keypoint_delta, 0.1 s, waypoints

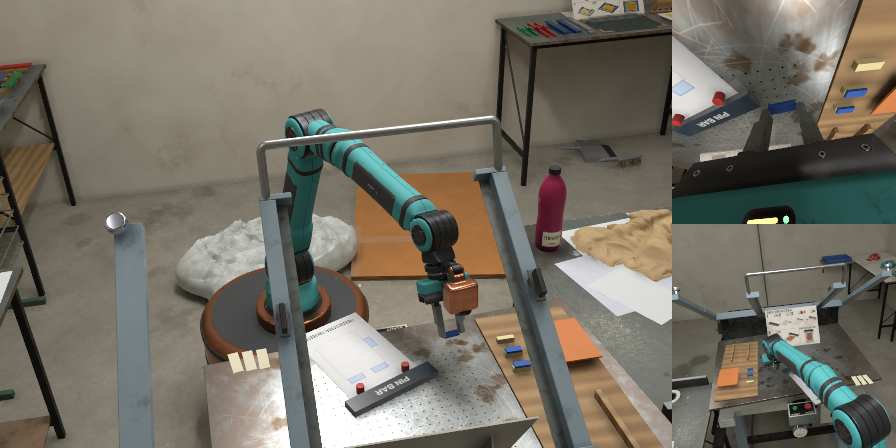R 197 1008 1278, 13 91 -38, 95 -1 31, 35. Base. Camera 1090, -3 49 87, 100 6 0

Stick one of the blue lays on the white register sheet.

R389503470515500501494501501 B500500500
